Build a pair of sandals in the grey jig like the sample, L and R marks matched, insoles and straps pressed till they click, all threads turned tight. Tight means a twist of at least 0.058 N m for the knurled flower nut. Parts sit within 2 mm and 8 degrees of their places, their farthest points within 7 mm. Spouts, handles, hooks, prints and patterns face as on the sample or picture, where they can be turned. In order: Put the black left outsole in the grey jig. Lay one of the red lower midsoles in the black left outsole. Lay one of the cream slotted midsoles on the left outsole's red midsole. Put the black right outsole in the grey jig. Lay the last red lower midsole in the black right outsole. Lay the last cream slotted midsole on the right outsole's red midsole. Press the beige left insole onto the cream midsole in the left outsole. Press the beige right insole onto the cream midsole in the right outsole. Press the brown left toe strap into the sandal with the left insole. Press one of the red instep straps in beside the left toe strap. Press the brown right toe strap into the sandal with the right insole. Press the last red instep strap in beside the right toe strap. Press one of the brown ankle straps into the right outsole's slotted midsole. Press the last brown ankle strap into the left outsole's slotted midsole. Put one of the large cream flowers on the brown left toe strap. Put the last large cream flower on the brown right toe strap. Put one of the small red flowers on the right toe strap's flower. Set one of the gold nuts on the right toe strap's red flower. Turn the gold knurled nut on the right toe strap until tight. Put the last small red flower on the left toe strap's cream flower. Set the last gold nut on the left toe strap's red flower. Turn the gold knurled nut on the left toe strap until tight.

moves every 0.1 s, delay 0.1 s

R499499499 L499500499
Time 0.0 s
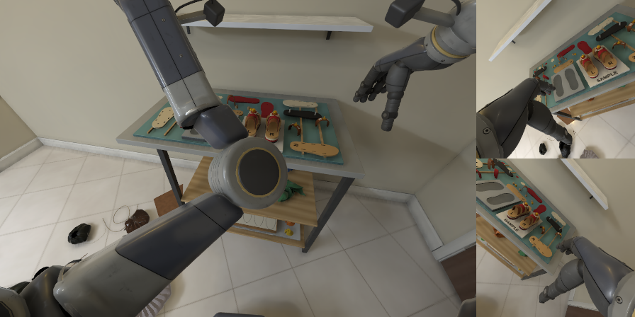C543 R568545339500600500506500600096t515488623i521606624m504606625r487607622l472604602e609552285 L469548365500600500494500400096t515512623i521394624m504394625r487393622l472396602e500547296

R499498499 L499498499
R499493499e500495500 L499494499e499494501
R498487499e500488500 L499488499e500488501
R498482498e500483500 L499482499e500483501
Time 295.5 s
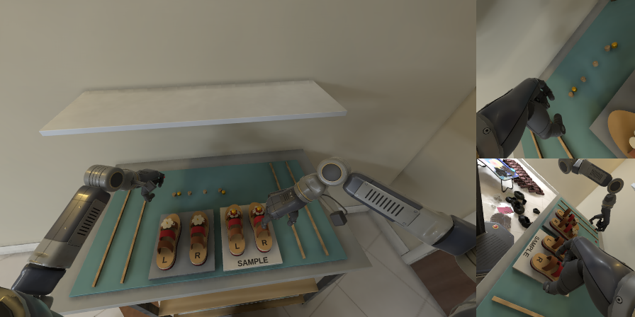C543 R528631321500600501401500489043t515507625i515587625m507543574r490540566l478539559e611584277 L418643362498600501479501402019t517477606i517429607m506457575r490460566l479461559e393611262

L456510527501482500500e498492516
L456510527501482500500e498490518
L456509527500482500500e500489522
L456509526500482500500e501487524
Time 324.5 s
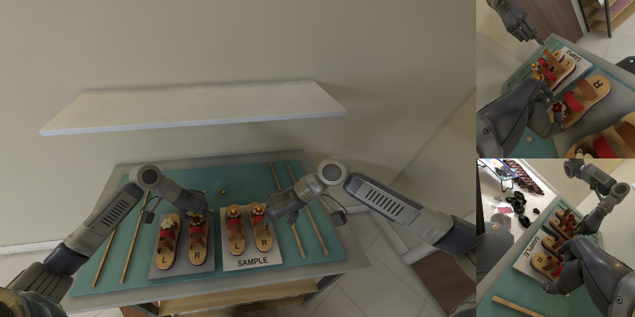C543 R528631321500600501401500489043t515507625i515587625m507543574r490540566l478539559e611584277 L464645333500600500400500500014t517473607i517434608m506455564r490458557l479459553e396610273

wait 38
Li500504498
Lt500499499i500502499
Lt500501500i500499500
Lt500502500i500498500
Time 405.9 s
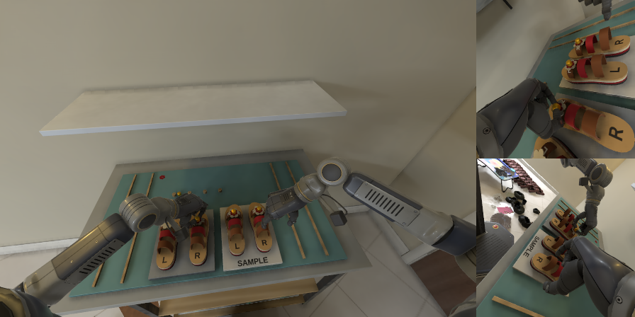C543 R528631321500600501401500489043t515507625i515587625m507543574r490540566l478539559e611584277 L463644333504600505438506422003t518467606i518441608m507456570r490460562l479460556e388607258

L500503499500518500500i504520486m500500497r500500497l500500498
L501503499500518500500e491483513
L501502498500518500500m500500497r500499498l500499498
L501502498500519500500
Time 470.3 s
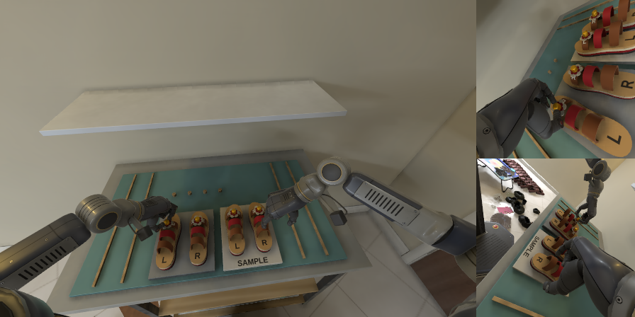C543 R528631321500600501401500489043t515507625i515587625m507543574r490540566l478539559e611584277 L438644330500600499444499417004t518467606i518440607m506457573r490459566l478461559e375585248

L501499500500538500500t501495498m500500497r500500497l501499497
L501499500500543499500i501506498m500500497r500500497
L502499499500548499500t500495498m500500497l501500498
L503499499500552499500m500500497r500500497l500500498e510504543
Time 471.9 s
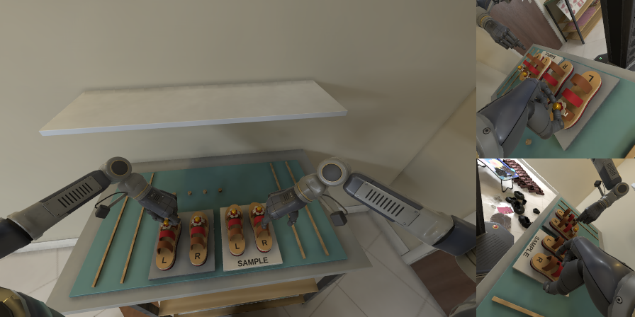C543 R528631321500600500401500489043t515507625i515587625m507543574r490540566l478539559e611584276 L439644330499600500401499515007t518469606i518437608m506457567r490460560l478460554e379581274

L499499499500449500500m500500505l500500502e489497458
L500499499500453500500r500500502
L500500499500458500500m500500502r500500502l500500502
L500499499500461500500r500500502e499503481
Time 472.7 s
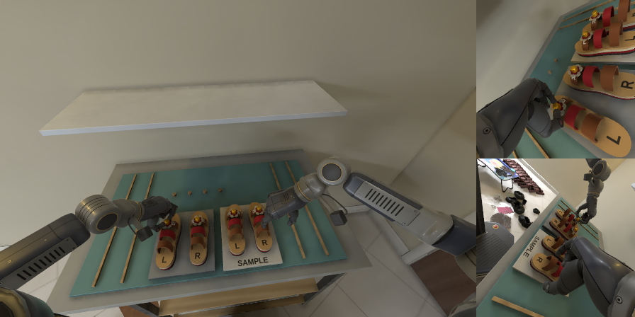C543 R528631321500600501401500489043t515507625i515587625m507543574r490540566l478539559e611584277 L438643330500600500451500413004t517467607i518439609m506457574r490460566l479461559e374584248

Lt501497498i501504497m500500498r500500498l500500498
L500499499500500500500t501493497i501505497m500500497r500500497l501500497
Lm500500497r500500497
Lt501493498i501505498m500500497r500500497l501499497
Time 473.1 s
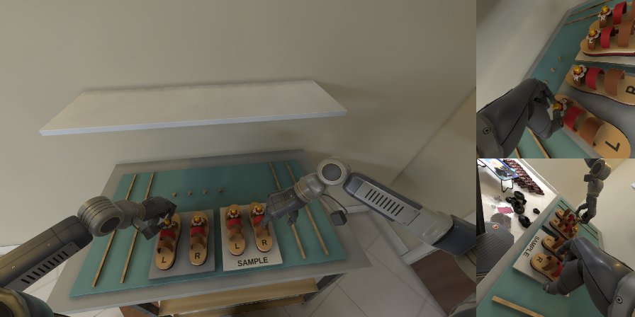C543 R528631321500600500401500489043t515507625i515587625m507543574r490540566l478539559e611584277 L438644330500600500455500411003t518467606i518441607m506456572r490460564l479461557e375587247

L500500499500503500500m500500497r500500497
L500500499500511500500i501506497m500500497r500500497l500500498
L501500498500520500500m500500497r500500497l500500498
L501500498500529501500
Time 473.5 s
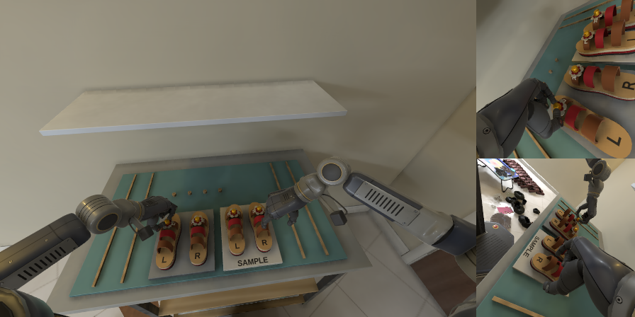C543 R528631321500600501401500489043t515507625i515587625m507543574r490540566l478539559e611584277 L438644330500600500446500416003t518466606i518440608m506456568r490460561l479460554e374584248

L500500499500534500500m500500497r500499497l500499498
L500500499500538500500
L501500499500544500500m500500497l500499498
L502500499500550500500m500499498r499499499
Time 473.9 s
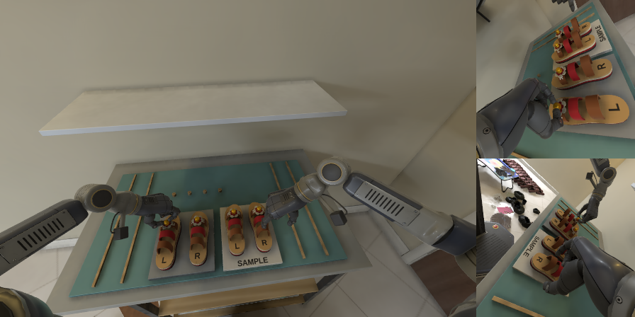C543 R528631321500600501401500489043t515507625i515587625m507543574r490540566l478539559e611584277 L438644330499600500411499455003t518466606i518440608m506456565r491459558l479459552e373578255

L502500499500554499500e513503548
L502500498500555500500
L502500497500556500500r500499499l500499500e520493553
L502500497500553500500t500496498i501505498
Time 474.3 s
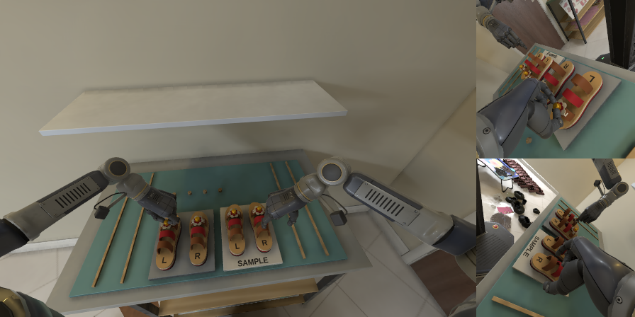C543 R528631321500600501401500489043t515507625i515587625m507543574r490540566l478539559e611584276 L439644330500600500405500532003t518466606i518440608m506455563r490458557l478459551e379580273

L501500497500539500500t500499499i500501499l500501500
L500499498500522500500t500501500i500499500r500501501l500501500e511495519
L499499498500503500500t500502500i499497500
L499500499500484501500i500498500
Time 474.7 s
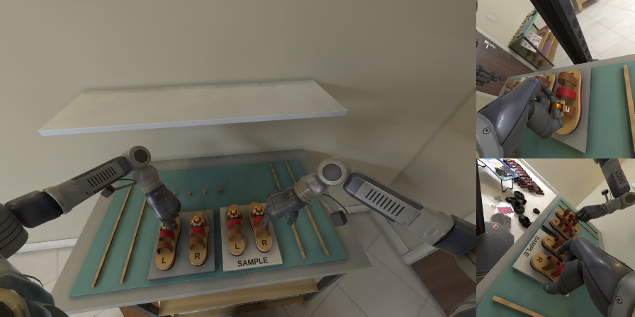C543 R528631321500600501401500489043t515507625i515587625m507543574r490540566l478539559e611584276 L439643329500600500432500573005t517467606i518439608m506455563r490459557l478459551e386578287

L499500499500465501500e484506470
L499500500501451500500
L499499500501445500500m500500501e480506450
L499499500500445500500m500501503r500500502l501500501
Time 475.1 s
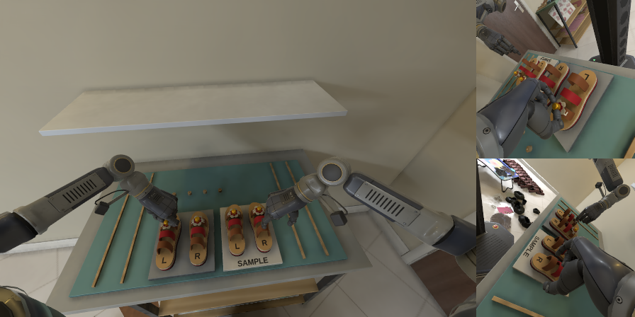C543 R528631321500600500401500489043t515507625i515587625m507543574r490540566l478539559e611584276 L439644330499600500403499525007t517469606i518438608m506455563r490459557l478459551e380580276

L498499499500447500500m500501506l501501503e487497455
L499499499501450500500m500500506r500499504
L499499499501456500500m500500506r500500504l500501505e492485474
L500499499500461499500m500500504e496492482
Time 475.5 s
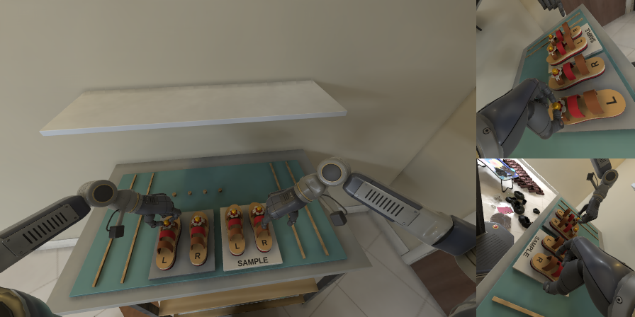C543 R528631321500600501401500489043t515507625i515587625m507543574r490540566l478539559e611584277 L438644330499600500413499450007t517469606i518437608m506456569r490459560l479460554e374579257

L500499498500464499500t500498500i500502500m500500504r500501505l500501505e500504485
L501499499500469500500t500495500i500505500
L500499499501475500500
L500499499501490500500t500500499i500501499
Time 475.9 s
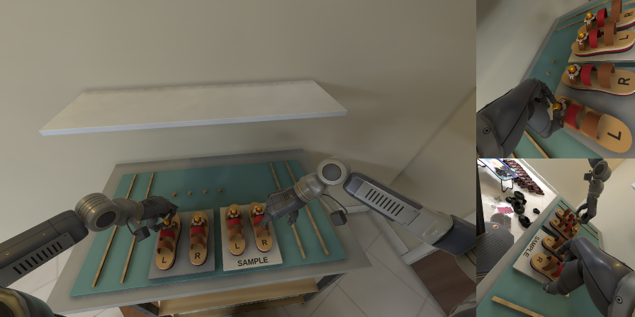C543 R528631321500600500401500489043t515507625i515587625m507543574r490540566l478539559e611584277 L438644330500600499447499415004t517467607i518439608m506457574r490460566l478461560e373579250

L500500500500508500500t501498498i501503498m500500499r500500499l501499499
L500501500499522501500t501495497i501505496m500500497r500500497l501500497
L500500500500531501500i501506497l501500497
L501499500500535500500t501494498m500500497r500500497l501500497
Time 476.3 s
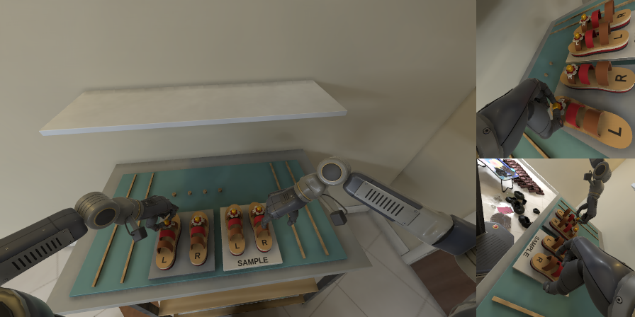C543 R528631321500600501401500489043t515507625i515587625m507543574r490540566l478539559e611584277 L438644330499600499434499425003t518466606i518440607m506456572r490460564l479461558e373577252

L501499500500540500500m500500497r500500497l501499497e507521516
L502499499500547499500m500500497r500500497
L502499499500553499500m500500497r500500497l500500498
L502499499500556500500i501506497m500500497r500500497l500500498
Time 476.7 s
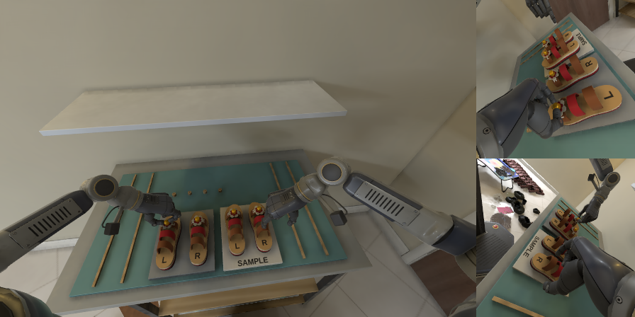C543 R528631321500600501401500489043t515507625i515587625m507543574r490540566l478539559e611584277 L438644330499600499402499479003t518466606i518440608m506456568r490460560l479460554e375581260

L503499498500556500500e517495552
L502499497500556500500m500500497r500499498l500499498
L501499497500548500500t500497499i501503499m500500499r500500499l500500499e521491544
L501499498500533500500t500500499i500500501m500500501r500500501l500500501
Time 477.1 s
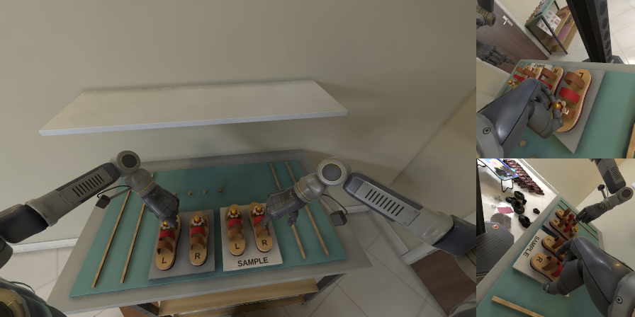C543 R528631321500600500401500489043t515507625i515587625m507543574r490540566l478539559e611584276 L439644329500600500418500558003t518466606i518440608m506456565r491459558l479460552e382580280

Lt500502500i500498500m500500502
L499500498500495500500t500502500
L499500499500476500500e489503481
L499500499500458500500
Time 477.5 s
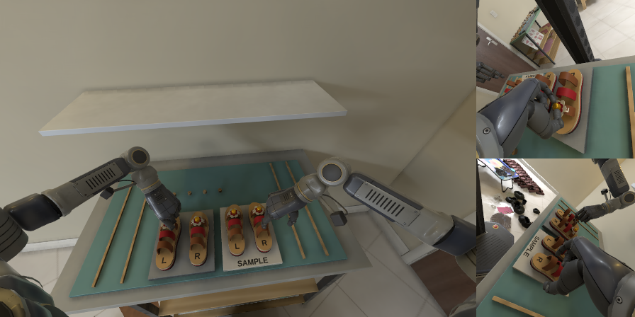C543 R528631321500600501401500489043t515507625i515587625m507543574r490540566l478539559e611584276 L439644329500600500425500566006t518468606i518438608m506456566r491460559l479460553e385579286

L499500500500448500500e479508453
L498499500501444500500
L498499499501446500500i500499500m500500501r500500501l500501501e485502450
L499499499500449500500
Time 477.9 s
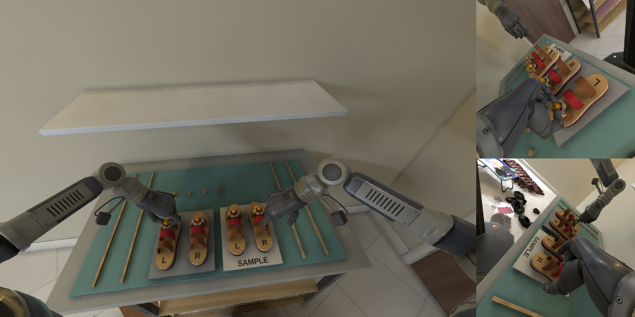C543 R528630321500600500401500489043t515507625i515587625m507543574r490540566l478539559e611584277 L438644330499600500400499496006t518468606i518438608m506456566r491460559l479460553e377582268

L499499499500452500500
L500499499500457500500
L500499499500461500500e498499482
L500499499500465500500t499495500i500505500m500500507r499500506l500500505
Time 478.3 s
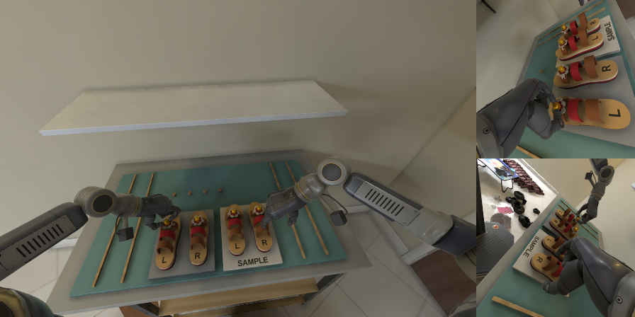C543 R528631321500600501401500489043t515507625i515587625m507543574r490540566l478539559e611584277 L438644330499600499425499434007t518468606i518437608m506456567r491460560l478461554e373579253

L500498499501471499500
L500499499501482500500t500501500i501505500
L500500500500499500500t501500499i500501499r500500501
L501500500500516500500t502496497i501503497m500500498r500500499l501500499
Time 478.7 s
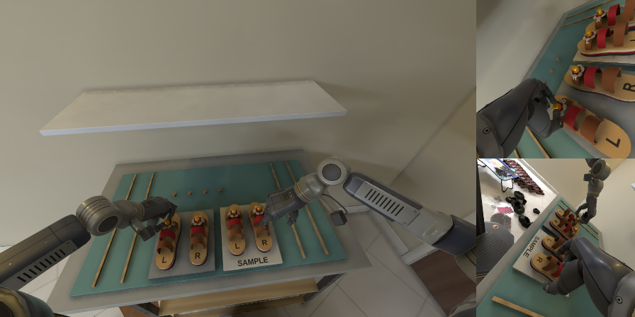C543 R528631321500600501401500489043t515507625i515587625m507543574r490540566l478539559e611584277 L438644330500600500452500413005t517468607i518440609m506456574r490460566l478461559e374584248

L500500499500528501500t501493496i501505496m500500497r500500497l501499497
L500500499500534501500t501494497i501505497m500500497
L501499500500538500500i501506498m500500497r500500497l501499497
L502499499500544499500m500500497r500500497
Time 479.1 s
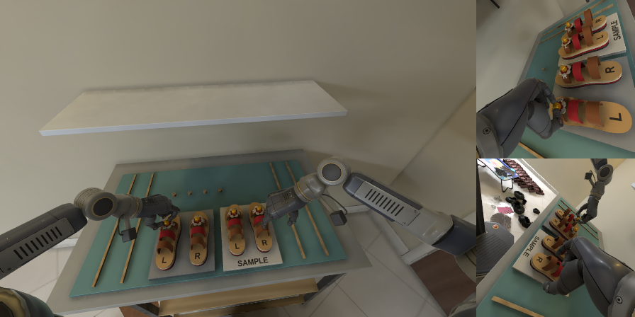C543 R528631321500600500401500489043t515507625i515587625m507543574r490540566l478539559e611584277 L438644330499600499420499440003t518466605i518440607m506456571r490460563l479460556e373577253

L503499499500549499500m500500497l500500498
L503499499500553499500t500495498i501506497m500500497r500499497l500500498e512505544
L502499498500555500500
L502499497500556500500m500500497r500499497l500499498e520494553
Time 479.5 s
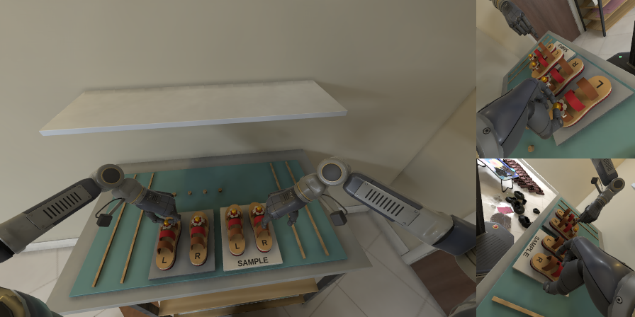C543 R528631321500600501401500489043t515507625i515587625m507543574r490540566l478539559e611584277 L439644330500600500400500510003t518466606i518440608m506456567r490459559l479460554e377580267

L502499497500554500500t501496499i501504498
L501499498500541500500t500499499i500501499m500500501r500500501l501500500e519492537
L500499498500526500500t500501500i500499500l500501501
L500499498500512500500t500502500i500498500
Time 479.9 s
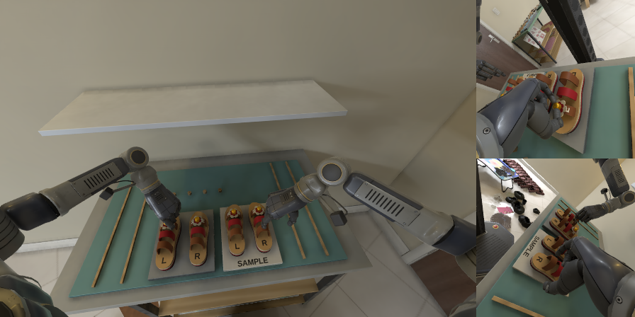C543 R528631321500600500401500489043t515507625i515587625m507543574r490540566l478539559e611584276 L439643329500600500429500571004t518466606i518439608m506456566r490459558l479459553e385578286

Lt500502500
hold
L500500499
L500500499i500499500m500500502r500500502l501500502
L500500499501492500500i499499500m500500505l501501503
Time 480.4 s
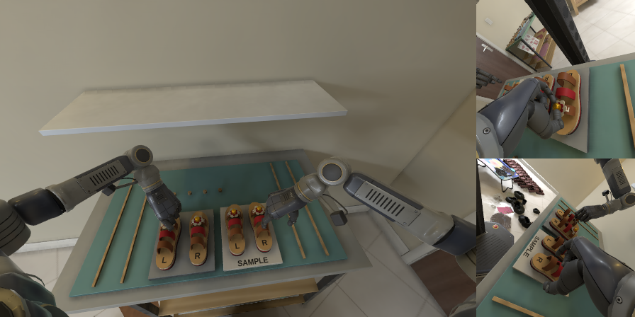C543 R528630321500600501401500489043t515507625i515587625m507543574r490540566l478539559e611584276 L439643329500600500434500575007t518469606i518438608m506456567r490459559l478460553e386577289

L500500499501482500500m500500505l501502503
L499500499500466500500m500500504r500500502l501501503e485505473
L498500500500452500500r500500502l500500502
L498499500500445500500r500500502e480506451
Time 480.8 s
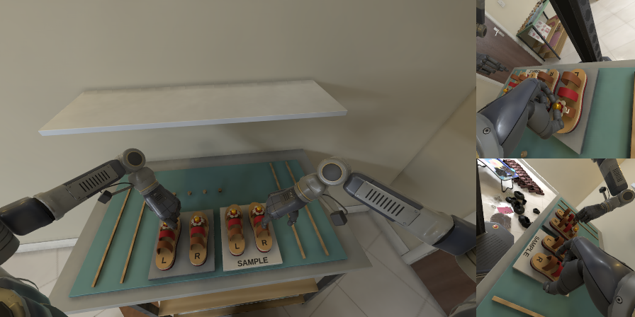C543 R528631321500600500401500489043t515507625i515587625m507543574r490540566l478539559e611584276 L439644329500600500416500554007t518469606i518437608m506457572r490459562l479462557e382579282

L499498499500445500500m500500501r500500502l500500501
L499499499500448500500r500500502l500500501e487498455
L499500499500450500500m500500501l500500501
L499499499500455500500r500501501e492486473
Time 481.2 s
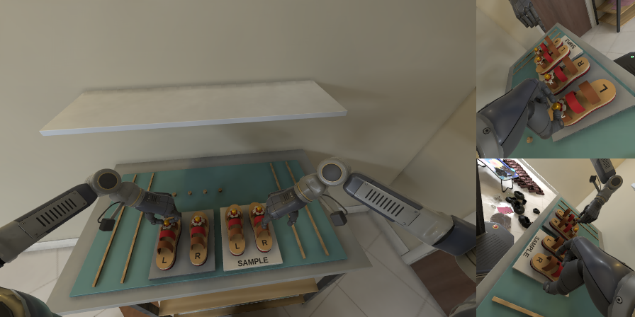C543 R528631321500600501401500489043t515507625i515587625m507543574r490540566l478539559e611584277 L438644330499600500403499477007t518469606i518437608m506457573r490459565l479461558e375580262

L500499499501460500500r500501501e495489482
L500499499501463500500i500501500e499501485
L501499499500468499500t500495500i501505500
L500499499500475499500
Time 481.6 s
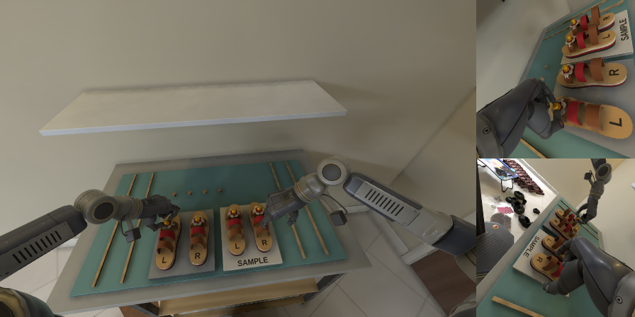C543 R528631321500600500401500489043t515507625i515587625m507543574r490540566l478539559e611584277 L438644330499600499434499425007t518469606i518437608m506457574r490460566l478461559e373577252

L500500499500489500500t500501500i501505500
L500500499500506501500t500500499i500502498
L500500499500521501500t501497498i500504497m500500497r500500498l501499498
L500500500500530500500t501494497i501505496r500500497
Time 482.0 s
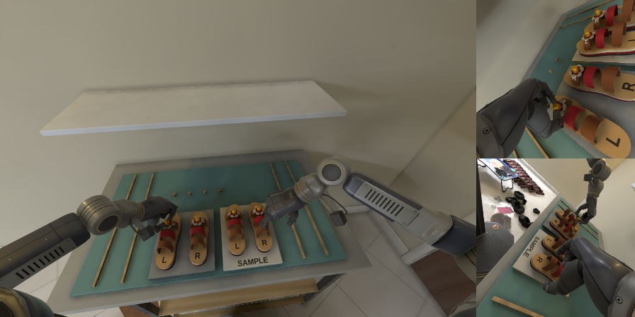C543 R528631321500600501401500489043t515507625i515587625m507543574r490540566l478539559e611584277 L438644330500600499448499415005t517468606i518440608m506457574r490460566l478461559e373580250

L500499500500533500500t501495498i501505497m500500497r500500497l501499497
L501499500500538500500t500494499i501506498m500500497r500500497e505517515
L502499499500546499500t500496499i501505498m500500497r500500497l500500498
L503499499500552499500t500498499i501503499m500500497r500500497l500500498
